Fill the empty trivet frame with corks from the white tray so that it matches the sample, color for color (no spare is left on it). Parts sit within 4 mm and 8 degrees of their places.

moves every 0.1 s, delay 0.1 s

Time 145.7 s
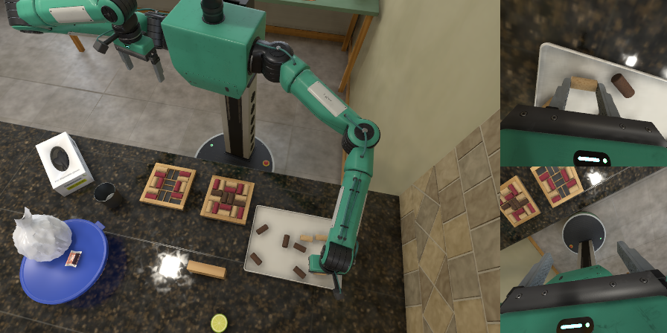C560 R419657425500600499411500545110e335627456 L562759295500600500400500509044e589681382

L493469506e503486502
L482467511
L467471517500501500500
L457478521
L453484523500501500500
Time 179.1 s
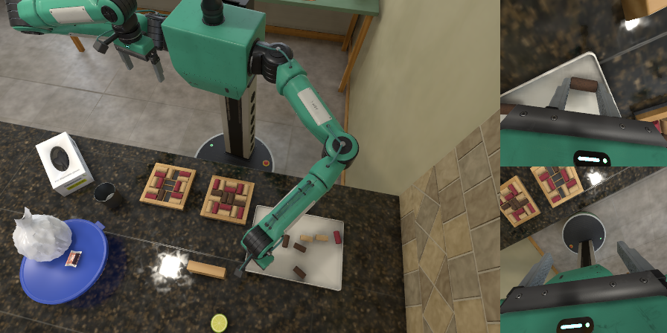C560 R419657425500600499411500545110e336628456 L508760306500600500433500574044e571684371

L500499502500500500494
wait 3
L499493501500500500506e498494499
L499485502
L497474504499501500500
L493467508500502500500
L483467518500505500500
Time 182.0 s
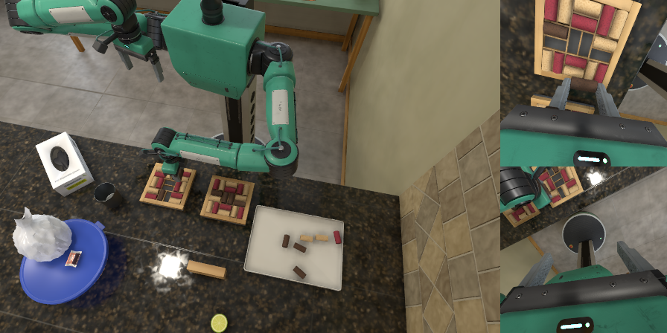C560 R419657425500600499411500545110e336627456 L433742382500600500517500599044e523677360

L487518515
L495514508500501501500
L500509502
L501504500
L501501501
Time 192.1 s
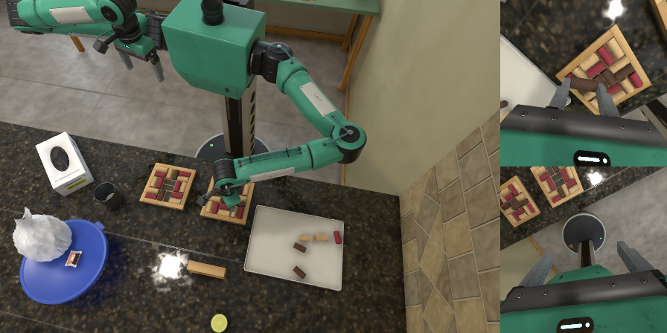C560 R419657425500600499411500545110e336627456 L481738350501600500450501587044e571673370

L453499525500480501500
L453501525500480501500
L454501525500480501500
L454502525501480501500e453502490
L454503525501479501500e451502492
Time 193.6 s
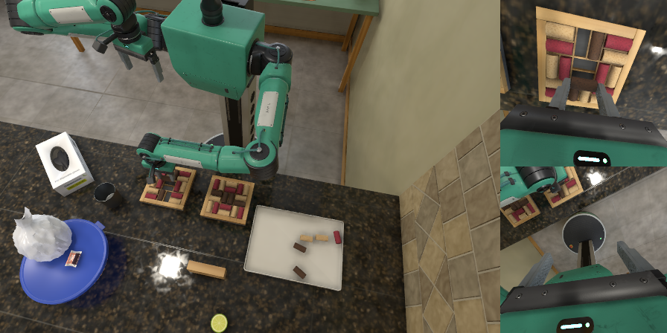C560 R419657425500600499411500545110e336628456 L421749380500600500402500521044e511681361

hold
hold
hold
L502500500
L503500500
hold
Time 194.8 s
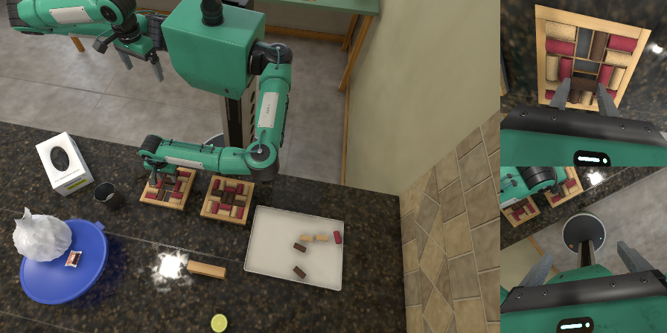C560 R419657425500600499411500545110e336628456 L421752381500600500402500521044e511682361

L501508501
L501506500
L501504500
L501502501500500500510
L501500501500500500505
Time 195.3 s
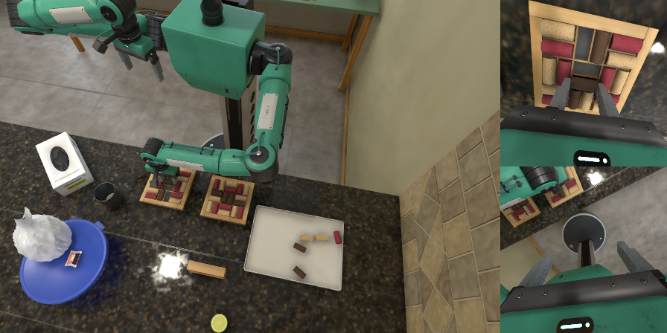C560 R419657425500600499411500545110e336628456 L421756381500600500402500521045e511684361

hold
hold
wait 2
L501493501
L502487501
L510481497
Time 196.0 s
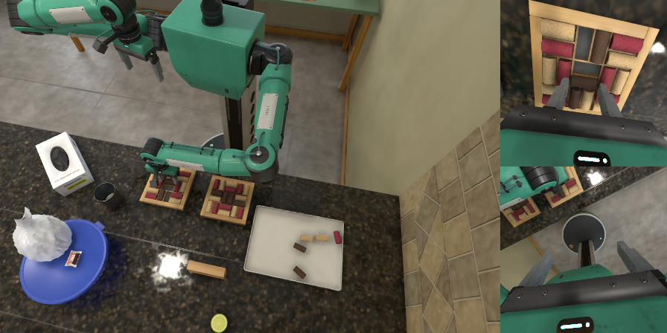C560 R419657425500600499411500545110e336628456 L422755381500600500402500521049e511684361

L521479492499500500504
L534481487e535486496
L543486484e544489498
L548489481e550493500
L549493480e549496503
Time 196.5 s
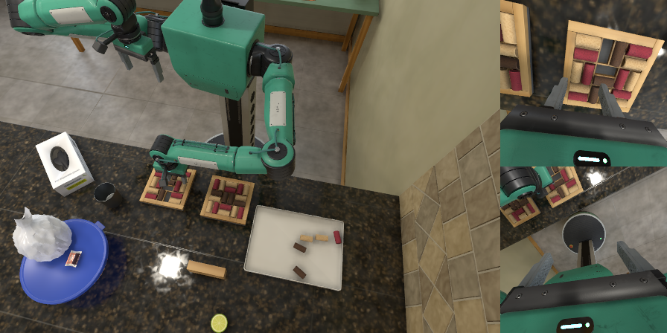C560 R419657425500600499411500545110e336628456 L435746375500600499402500521053e526678360

L549496481e549497505
L548494480
L548496481
L548497481
L549498481
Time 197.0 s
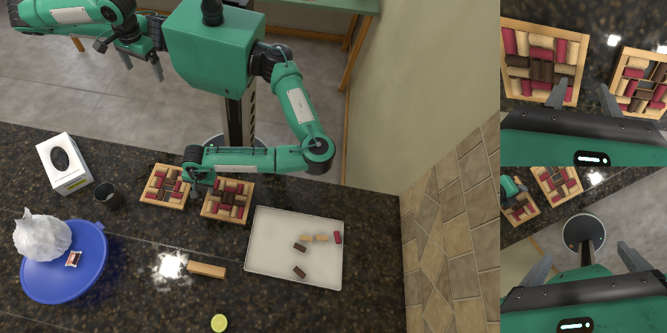C560 R419657425500600499411500545110e336628456 L461743364500600500402500521053e554676364

L549499481e542498517
L548499481e540498519
L548499481e537499520
L548499481500499499500e534499522
L548499480e531500521
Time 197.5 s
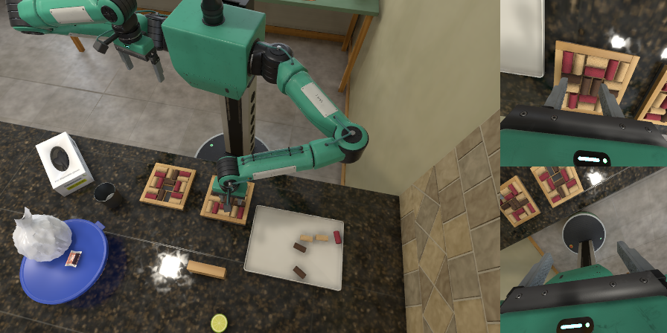C560 R419657425500600499411500545110e336628456 L488743353499600500402499521053e578675374

L548500481e529501522
L548500481e527500522
L548500481e524500521
L548500480e521501520
L547502481e518501519
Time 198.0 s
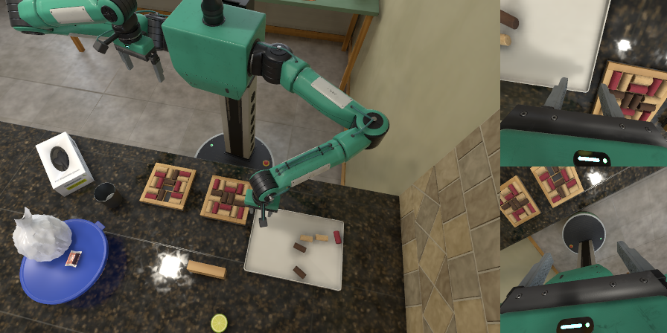C560 R419657425500600499411500545110e336628456 L515743341500600500402500521053e595675387

L547503481
L547504481
L547505482
L544507483
L539510485
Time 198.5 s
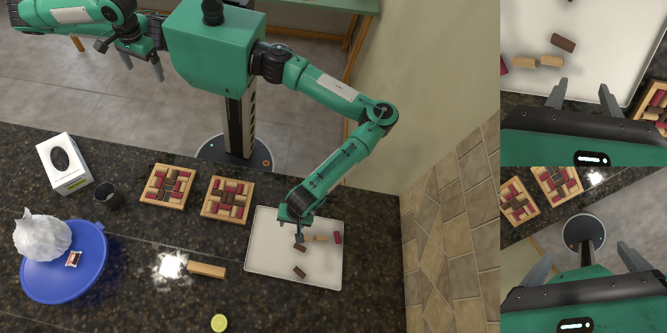C560 R419657425500600499411500545110e336628456 L541746330499600501402499521053e604676397

L529514489499499499500
L519516493
L509513497
L502509500
hold
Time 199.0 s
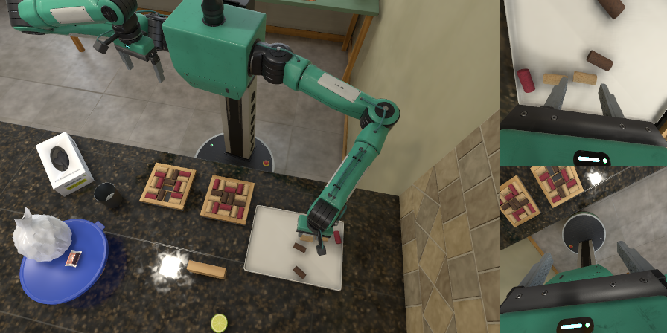C560 R419657425500600499411500545110e336628456 L555754324500600500402500520053e606678400

hold
hold
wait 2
L498498502
hold
hold
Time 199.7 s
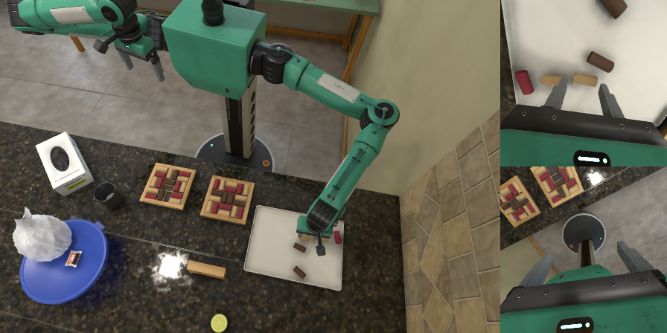C560 R419657425500600499411500545110e336628456 L555755324500600500402500520053e606678400

L499499501
hold
L500499501500500500460
L504499500500500500460
L509499497500499500460
L516499494500498500500
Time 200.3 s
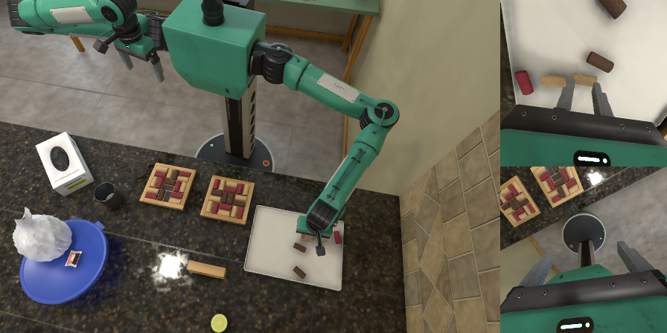C560 R419657425500600499411500545110e336628456 L555755324500600500402500520019e606679400

L522500492500498500500e500498499
L522501492500497500500e499497498
L518499492
L512499495499499500500
L507500498499499500500
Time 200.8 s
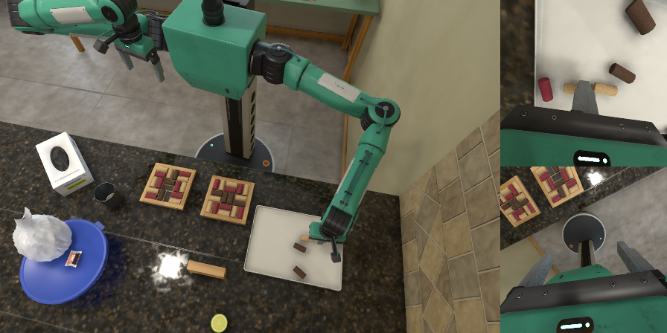C560 R419657425500600499411500545110e336628456 L566755319500600500401500516000e606678400

L503503500
L500506501
L499507501
L500506501
L500503502
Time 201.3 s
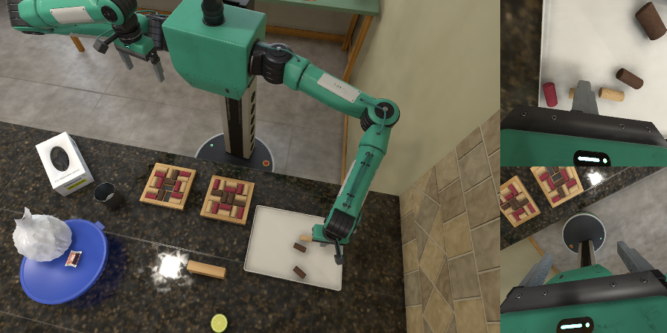C560 R419657425500600499411500545110e336628456 L568758318500600500401500515000e606678400

L500501504
L500499507
L500499508
L500499509
L501499509
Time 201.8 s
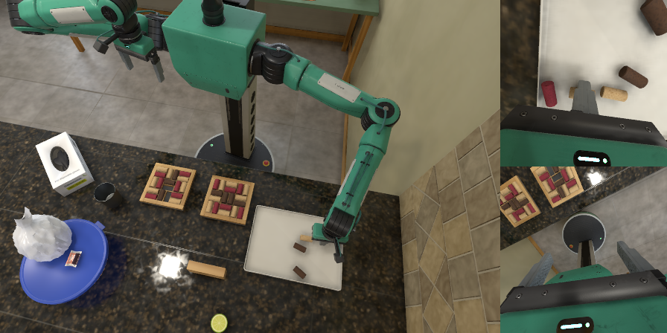C560 R419657425500600499411500545110e336628456 L568760320500600500401500515000e607679401

L501498509
L501498508
L500499507
L500498505
L500492502
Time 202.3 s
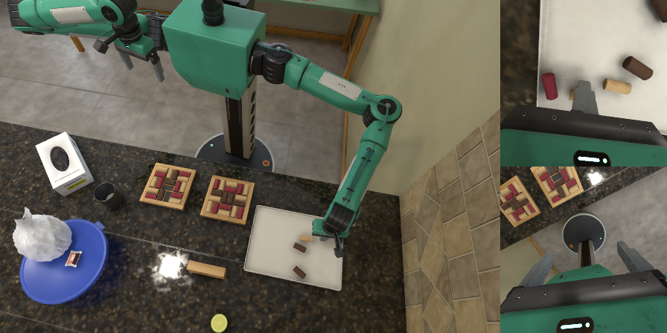C560 R419657425500600499411500545110e336628456 L569760324500600499401500515000e609678404

L499486499
L499489499
hold
hold
L495498501500500500540
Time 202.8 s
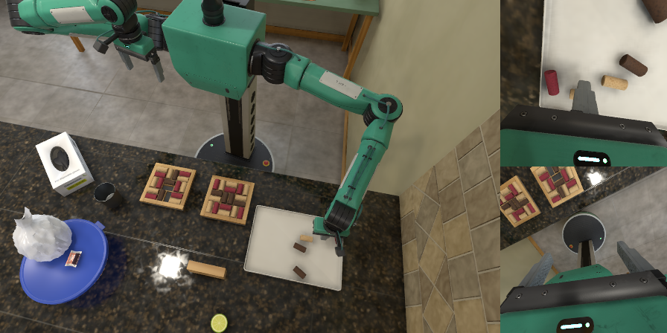C560 R419657425500600499411500545110e336628456 L569756324500600500401500515000e610678405

L489497502500501500540
L481496502500502499540
L475496502500503500534
L474496502500503500500
L479496502500502500500
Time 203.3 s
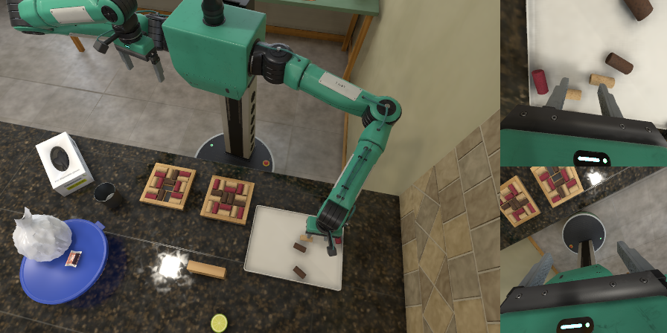C560 R419657425500600499411500545110e336628456 L561755324500600500402500518053e608678402

L485497502500502500500
L491498501
L496498501
hold
hold
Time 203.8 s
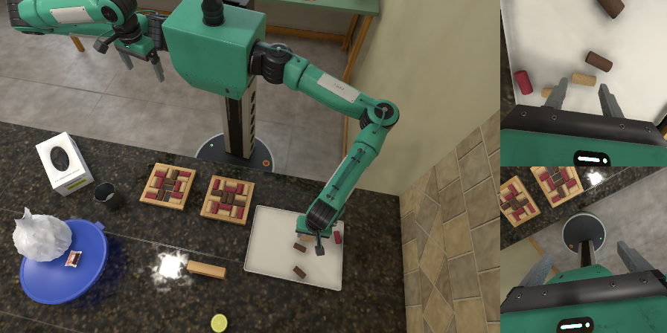C560 R419657425500600499411500545110e336628456 L554754324500600500402500520053e606678399

L499502501
L499506501
L500509502
L500509502
L499506501
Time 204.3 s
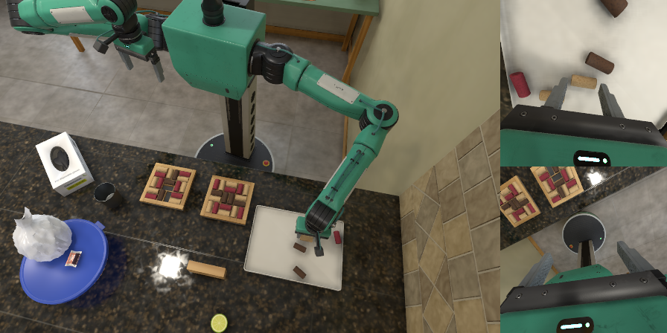C560 R419657425500600499411500545110e336628456 L554758324500600500402500520053e606679399

L499503501
hold
hold
L499499501500501500486
hold
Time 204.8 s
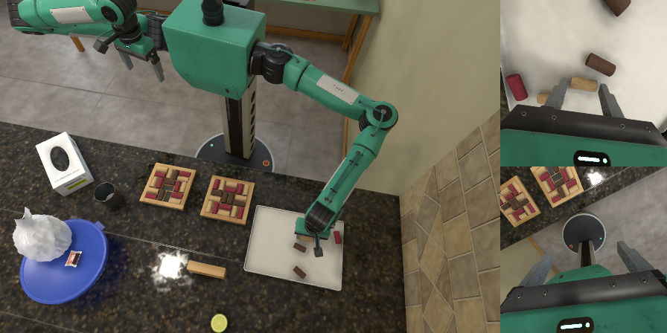C560 R419657425500600499411500545110e336628456 L554759324500600500402500520053e605680399

hold
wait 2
L500498502500500500494
Le499496498
hold
hold
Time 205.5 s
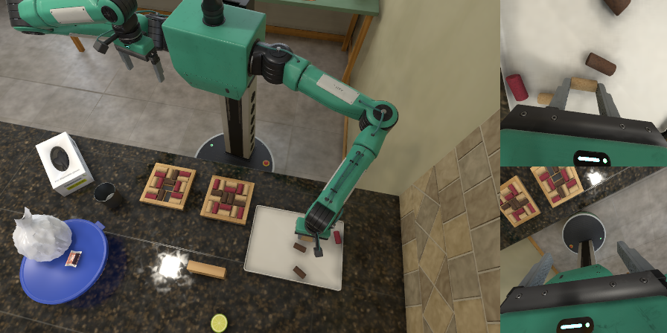C560 R419657425500600499411500545110e336628456 L554759324500600500402500521044e605679399

L499493501500500500506
L498486501
L496476503
L491470505500501500500
L477470509500505500500
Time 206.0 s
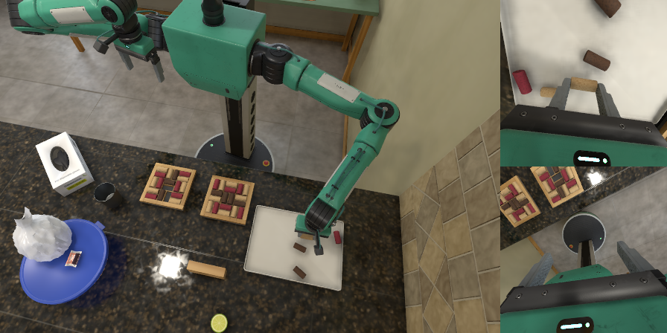C560 R419657425500600499411500545110e336628456 L553752325500600500402500521044e606678399

L462475513500509500500
L454481514500514499500
L451486515500517500500
L450490516500518500500e483496479
Re500499500 L450492517500518500500e479494478
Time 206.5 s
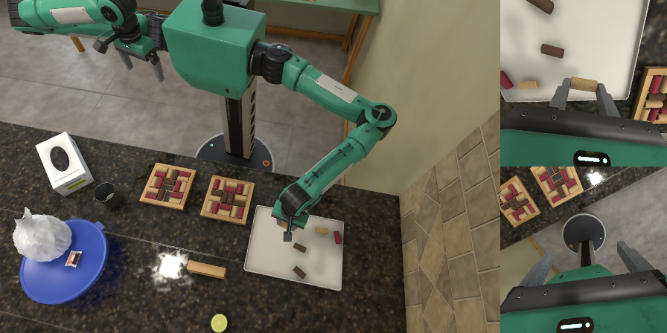C560 R419657425500600499411500545110e336628456 L531742331500600500410500544044e601676394

L450494517500518500500e477496477
L450495517500518500500e474499476
L450496517500518500500e472499476
L450497517500519500500e468500475
L450498516500518500500e467499476
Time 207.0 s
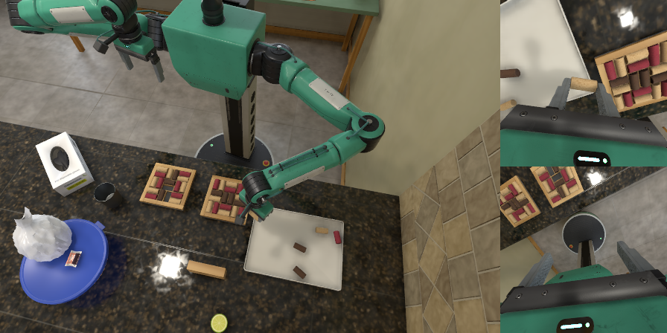C560 R419657425500600499411500545110e336628456 L504739340500600500430500572044e589674382

L450499517500518500500e463498476
L449499517500518500500
L449498517500518500500
L450499516500518500500
L451500516500518500500e456500482
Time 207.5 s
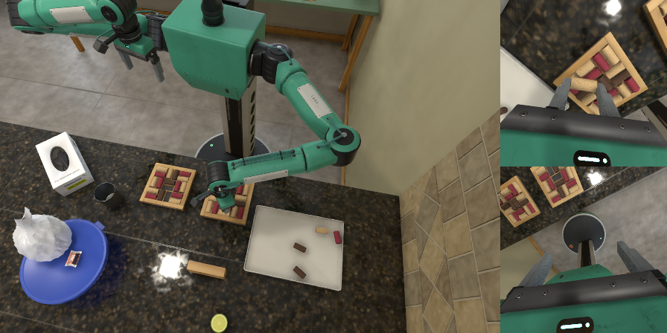C560 R419657425500600499411500545110e336628456 L476739348501600500459500591044e569674369

Re499503498 L450501516499518501500e455499485
L450501517499519501500
L451502517500518500500
L451501516500518500500
L451504516499518500500e450503494
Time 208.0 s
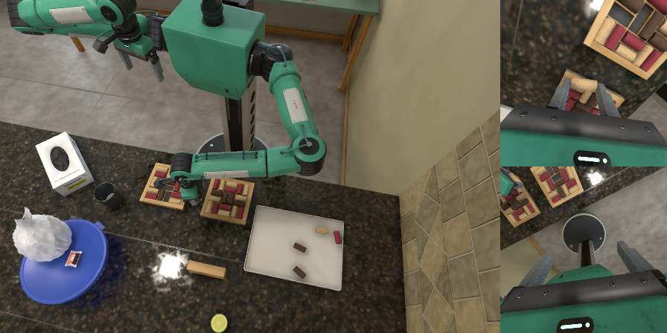C560 R419657425500600499411500545110e336628456 L449740357500600500493500600044e544674361

L452506516499517500500e451504496
L455508515500514500500e454505499
L459511514500511501500
L470514510500507501500
L481516507
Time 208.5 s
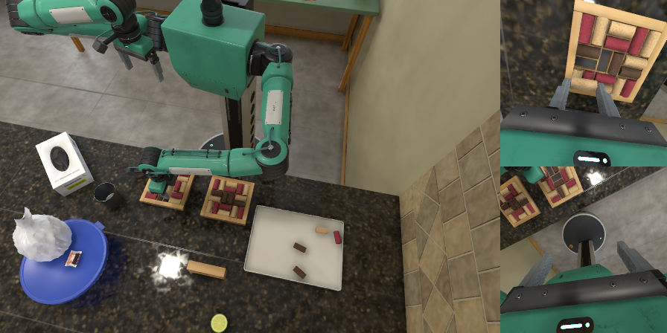C560 R419657425500600499411500545110e336628456 L424745365500600500520500598044e518677360

L492513503
L499509502
L501504501
hold
hold
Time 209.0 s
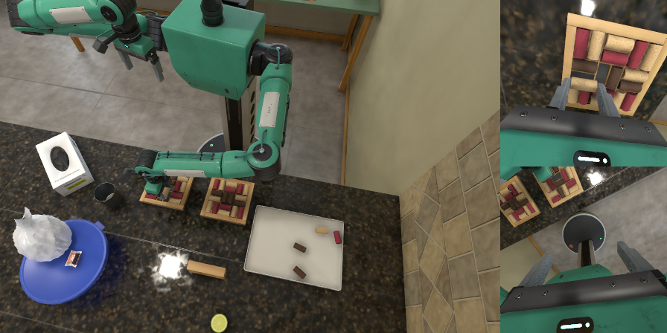C560 R419657425500600499411500545110e336628456 L421751366500600500521500598044e513681361

hold
hold
L502499500
L503500500
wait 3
L501503500
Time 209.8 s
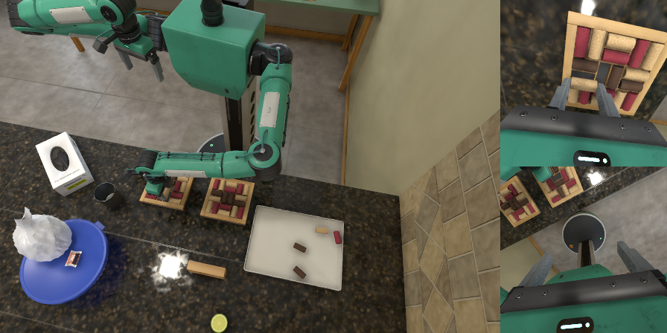C560 R419657425500600499411500545110e336628456 L421751365500600500521500598044e513681361

L501507499
L501509500
L501509501
L501508501499500500500
L501507501
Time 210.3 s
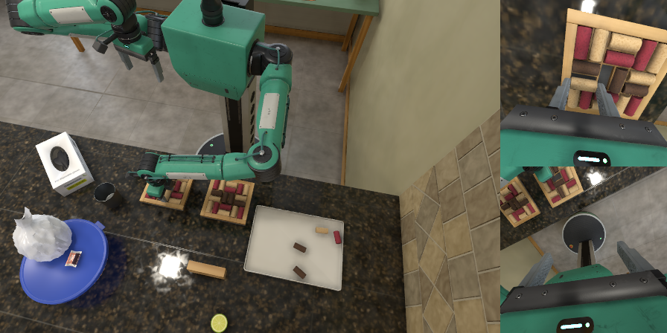C560 R419657425500600499411500545110e336628456 L421756365500600500521500598044e513683361

L501505501
L501502501500500500510
L501501501500500500509
hold
hold
